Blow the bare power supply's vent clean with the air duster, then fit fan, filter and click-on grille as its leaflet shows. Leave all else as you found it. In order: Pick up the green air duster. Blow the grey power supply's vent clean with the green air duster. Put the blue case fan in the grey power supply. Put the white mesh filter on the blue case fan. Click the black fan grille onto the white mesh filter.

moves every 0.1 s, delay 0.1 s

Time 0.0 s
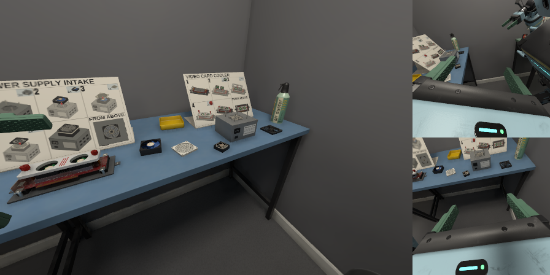C528 R591521285463550579588493546110e644559218 L451521280592507539534537413110e385585224

hold
R500499500 L500499500
R500495500e499493493 L500495499e499494498
R500490499e499487488 L500490499e498487496
R501486499e499483488 L500485499e498482495
R500482499e500479489 L500482500e499479495
R500478500e501475491 L500478500e499476496
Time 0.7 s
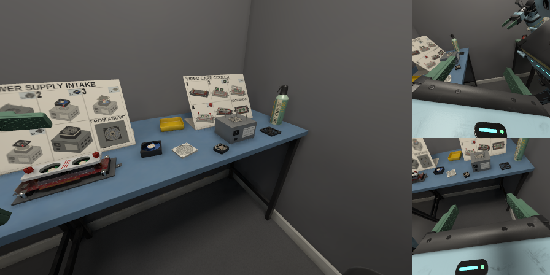C528 R590521286463549579588493546110e644556214 L451521281592507539534537413110e383582224

R500474500e501472493 L500474500e499473498
R500473500501500500500e502472494 L500473500e499473499
R500477500e501475495 L500477500501500500500e500475498
R500480500e501478495 L500480500e500478497
R500480500e501478496 L500479500e500478498
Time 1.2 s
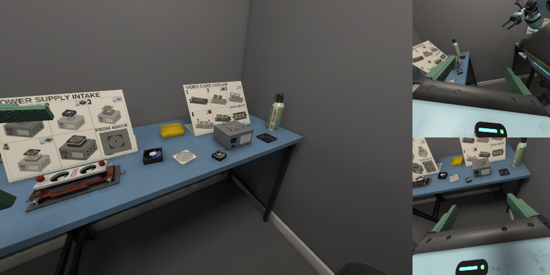C528 R589519289463549579588492546110e643553214 L450519283592506539534537414110e382580226

R500480500e501478496 L500479500e500478498
R500479500e501478497 L500479500e500478498
R500480500e501478497 L500480500e501479498
R500480499e501479497 L500480500e501479498
R500481499e501480497 L500481500e501479497
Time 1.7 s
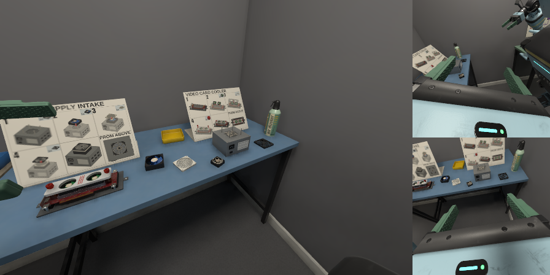C528 R588519292463549579588492546110e643552215 L449519286592506539534537414110e381579227

R500479500e502478497 L500479500e500477497
R500479500e502477497 L500478500e501477497
R501478500e502477497 L500478499e501476497
R500479500e502478496 L500479499e501477496
R500479499501500501500e502478496 L500479499500500501500e501477496
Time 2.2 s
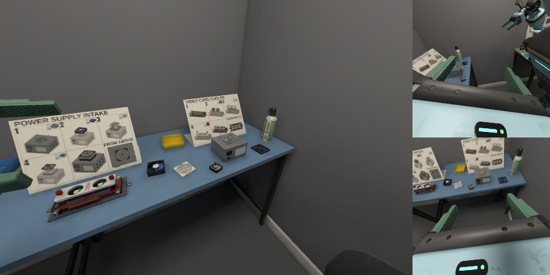C528 R586520295463549579588492546110e642551217 L447519289592506538534537414110e380579229

R500478499e503477496 L500478500e502476496
R501478500e503476496 L500478500e503476495
R500479500e504474496 L501479500501500500500e503476493
R500479499e504474495 L501478499e503475492
R500478499e505472495 L500478499500499500500e503474492
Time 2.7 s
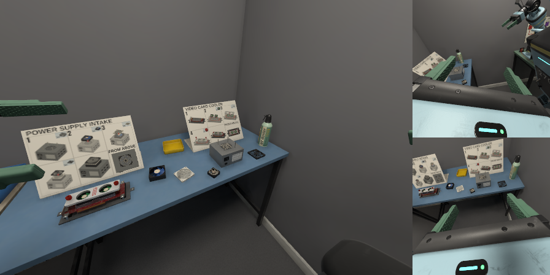C528 R584522300463548579588493546110e642551221 L445521295592507538533539414110e379579232

R500478500e505471495 L499479500e504475492
R500481500e506472495 L499481501e505476492
R500483501e506473494 L499484501e506477490
R499487501500500499500e507473493 L500488501499500500500e507479488
R499492502499500499500e506477494 L499494502e506485490
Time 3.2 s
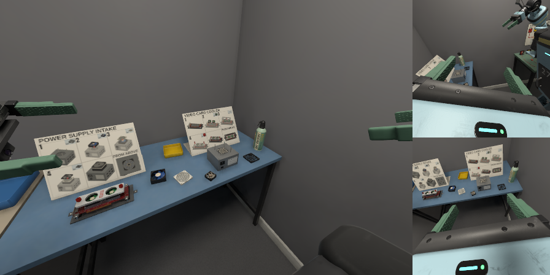C528 R580525310463548579588493546110e641550227 L441524304592507539534538414110e377580236

R499497502e503484495 L499499503499500499500e503493494
R499501503499500500500e500493498 L499504503e500500499
R500499501
hold
hold
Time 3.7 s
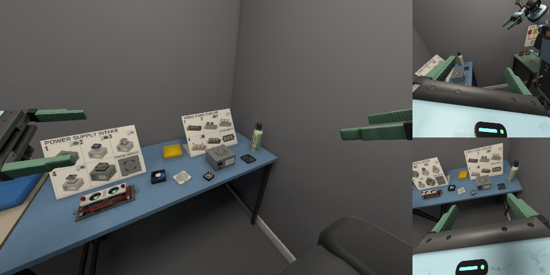C528 R578528315463550578588493546110e640550229 L439528309592506539534536413110e377583238

hold
B502499499
B508497494
L500499501 B518494487
B528490481
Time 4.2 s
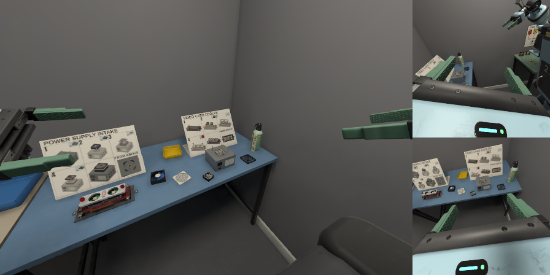C528 R578527315463549579588493546110e640550231 L439528309592506539534537414110e377583241

B536486475
B544483469
B550481464
B555479461
B559477458
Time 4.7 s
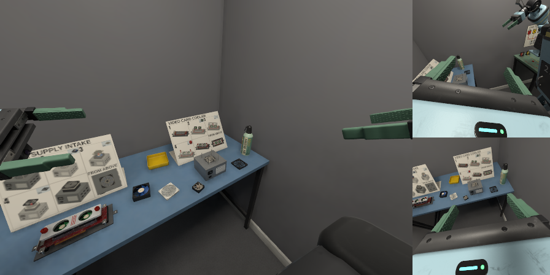C528 R578527314463549579588493546110e640550231 L439528309592506539534537414110e377583244

B562475456
B564474454
B564474454
B563475455
B560477457
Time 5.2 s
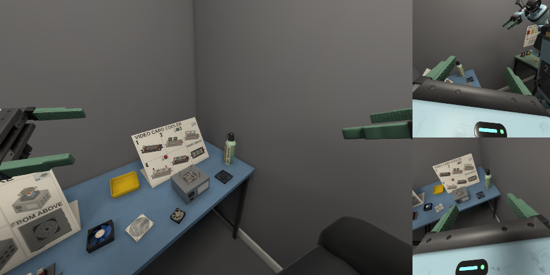C528 R578527314463550579588493546110e640550230 L439528309592506539534537413110e377583243

B556478460
B551480464
B544483469
B537486474
B529489479
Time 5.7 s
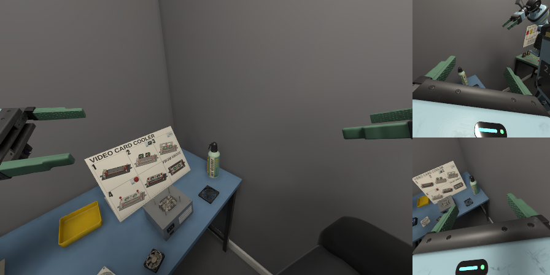C528 R578527314463550579588493546110e640550229 L439528309592506539534537413110e377582240

B520493485
B511496492
hold
hold
hold
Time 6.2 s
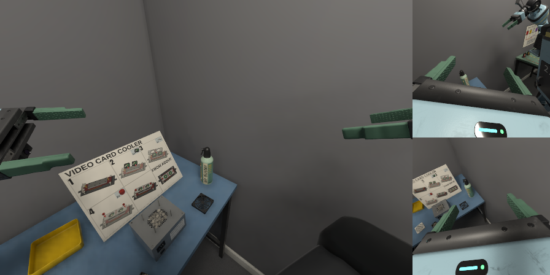C528 R578527314463550579588493546110e640550229 L439528309592506539534537413110e377583238

hold
hold
hold
hold
hold
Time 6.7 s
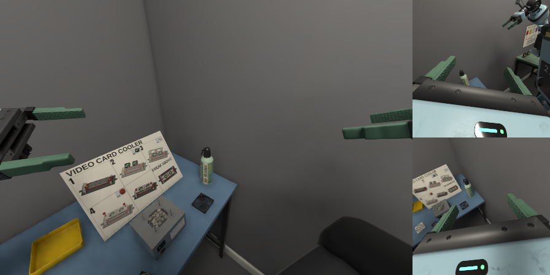C528 R578527314463549579588493546110e640550229 L439528309592506539534537413110e377583238

R494499508501499501500 L500500500
R486498518501498502500
R476498530502497502500
R469496538503496503500
R466497541504495504500
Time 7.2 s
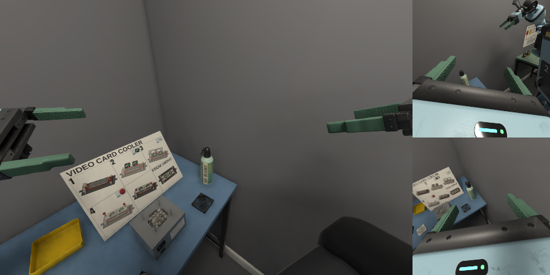C528 R571526324459547578587494549110e641543242 L439528309592506539534537414110e377583238

R466499542504495504500
R465501542504496504500e495496558
R464503541505496505500e492503557
R464508540505496505500
R466512538505496505500
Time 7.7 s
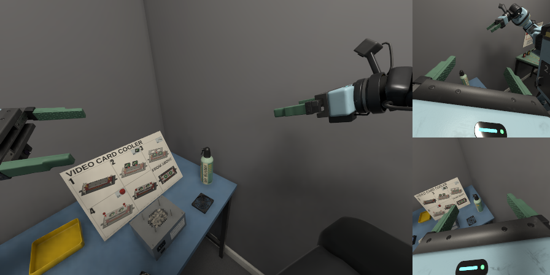C528 R552527346449538577583497556110e638542271 L439528309592506539534537413110e377582238

R469518532505497504500
R473522526504498504500
R476529522504499504500
R479536520504499503500
R480542519504498503500
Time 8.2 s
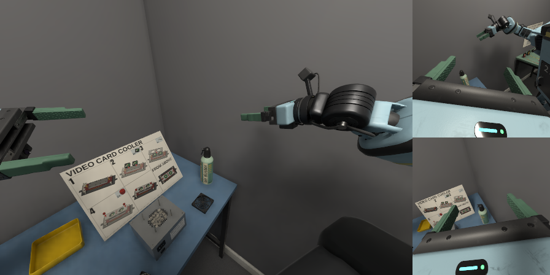C528 R537539362443528577580499559110e633547286 L439528309592506539534537414110e377583238

R482545518503497503500
R483548517502496503500
R486546515502496503497
R491533510502498502500
R495519505
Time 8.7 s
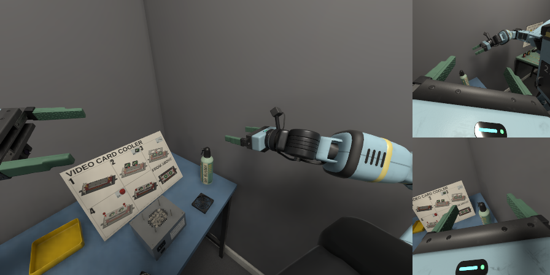C528 R528563371437522575577500564107e630554292 L439528309592506539534537413110e377583238

R496512503501499500500
R496512503
R497512504501499500500
R497512504501499501500
R496512503e498513502
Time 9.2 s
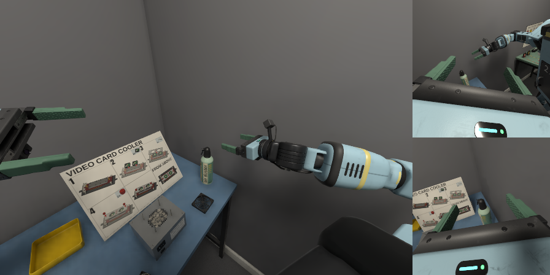C528 R526570373436520574576499565107e628557294 L439528309592506539534537414110e377583238

R496512504500499501500e496521502
R496520506500498501500e493532501
R494528508501498501500e491539500
R493533509502498501500e488542499
R491539511502497501500e485546497
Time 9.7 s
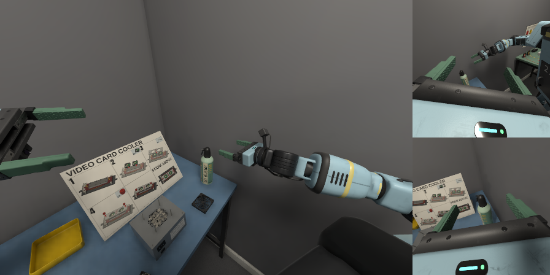C528 R523581376433518572574500568107e624574295 L439528309592506539534537414110e377583238

R490546512502497502500e481548496
R489550513502496502500e478546495
R488551513502496502500e476540497
R488549513502496502500e476532500
R488550512502496502497
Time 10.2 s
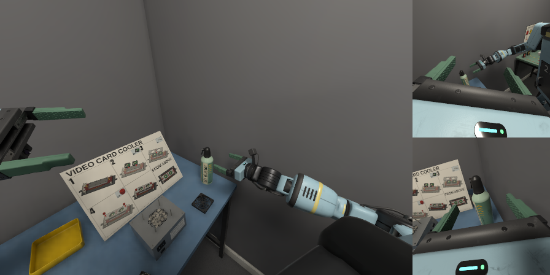C528 R518606383428513568569500573107e613596293 L439528309592506539534537414110e377583238

R490542511502497502500
R493532508501498501500
R497518505e493499507
R499507502500499500500e498496505
Re500498502
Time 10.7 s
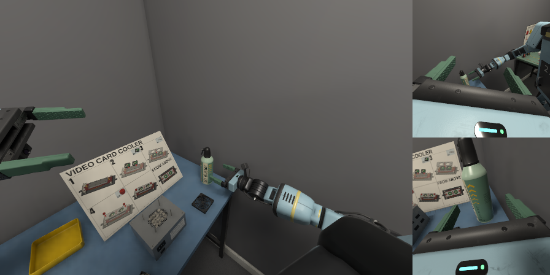C528 R514623388425509565566500575104e606600297 L439528309592506539534537414110e377582238

hold
hold
hold
hold
R493505504
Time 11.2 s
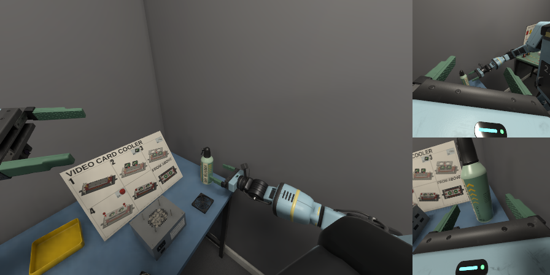C528 R514623388425510565565500576104e606600297 L439528309592506539534537414110e377583238

R484509508
R476512514e476504516
R473513519e471501521
R474511520e470500520
R477510518
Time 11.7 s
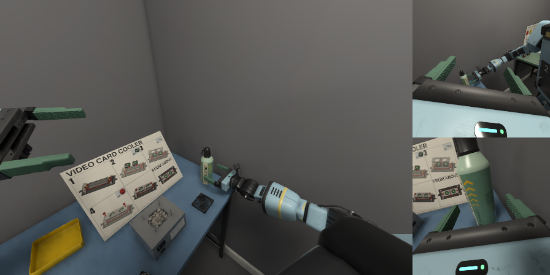C528 R503629395425509565565500576104e593602305 L439528309592506539534537414110e377583238

R481507516
R485506514
R491503508
R497501503
hold
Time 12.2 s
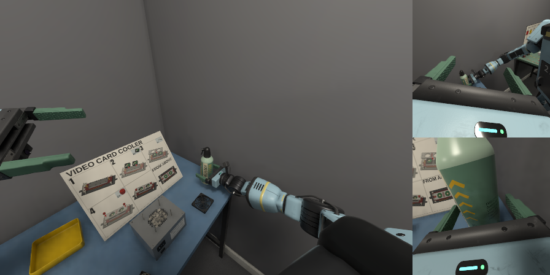C528 R496632401425509565565500576104e585601310 L439528309592506539534537413110e377583238

R501500500500500500460
R500500500500500500460
R500500500500500500460
R500500500500500500460
R500500500500500500460
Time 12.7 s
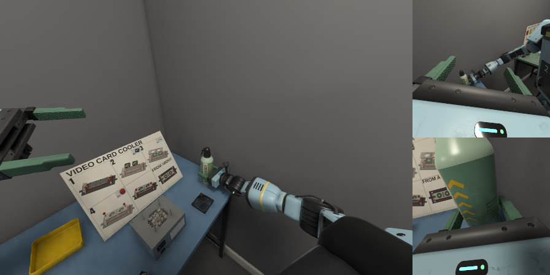C528 R496632401425510565565500576065e585601311 L439528309592506539534537414110e377583238

R500500500500500500490
R500500500500500500490
R500500500500500500490
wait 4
R500491499 L507495501500501494500
R501480498500500499500 L514489503501502488500
R502467493501498496500 L519485503501502484500
R503462485503496491500 L521483503502502482500
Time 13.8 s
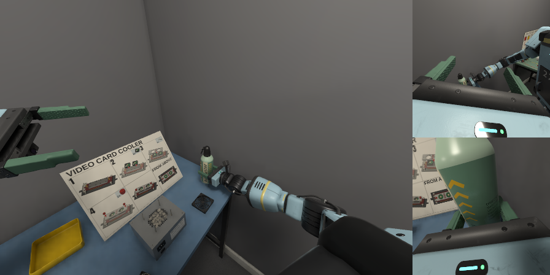C528 R496626401425511565565499576065e589599310 L442525309593495537536533413110e381587241

R504467477504495487500 L520483503501502481500
R505478471504494485500 L517483503500502481500
R506485469504493484500 L514484503500502480500
R506487470504492484500 L512484504499501480500
R506489470504492483500 L510485504498501481500
